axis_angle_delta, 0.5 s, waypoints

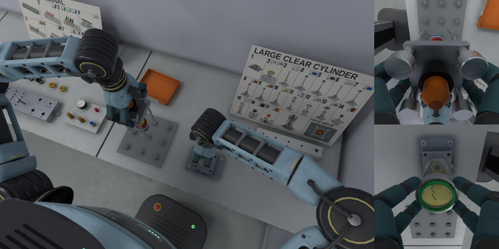R 398 -61 174, 0 0 -100, -99 -11 0, 40, tips 19 -28 131, 19 29 131, -19 29 131, -19 -28 131. L 373 157 347, 0 0 -100, 99 11 0, 69, tips 18 42 131, 19 -43 131, -19 -43 131, -19 42 131. Base. Camera 212 -122 886, 32 21 -93, 45 -89 -5

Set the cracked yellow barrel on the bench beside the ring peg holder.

right position: 6.9 6.5 2.8; gripper: 2.5; thumb: 0.0 1.6 -0.4; index: 0.0 -2.6 -0.8; middle: 0.0 -2.6 -0.8; ring: 0.0 2.4 -0.8
left position: 0.0 0.0 0.3; rotation: 0.95 -0.30 0.05 0.1; gripper: 5.4; thumb: 0.0 -3.2 -0.7; index: 0.0 4.9 -1.6; middle: 0.0 4.9 -1.6; ring: 0.0 -4.8 -1.6
base: 0.0 0.0 0.0
